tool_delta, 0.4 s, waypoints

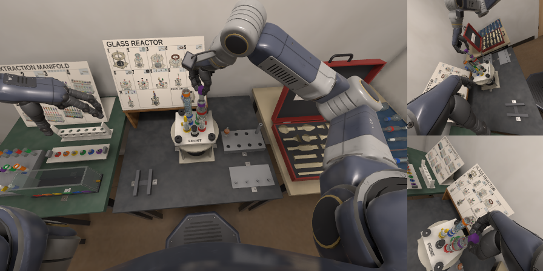R -7 345 395, 1 100 0, -59 0 81, 15, tips 15 31 124, 24 60 125, 6 62 125, -10 43 55, -22 42 51. L -322 314 240, 0 100 0, -86 0 -51, 96, tips 15 11 123, 24 -105 124, 6 -105 125, -10 -40 66, -22 -39 59. Base. Camera 719, 0 84 54, 100 0 0

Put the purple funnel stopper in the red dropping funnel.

R503498507499499483485t500515495i498495498m500491496r500500500l501499501 L500500500t500500500i500500501m500500500r500500499l500500500 B500500500
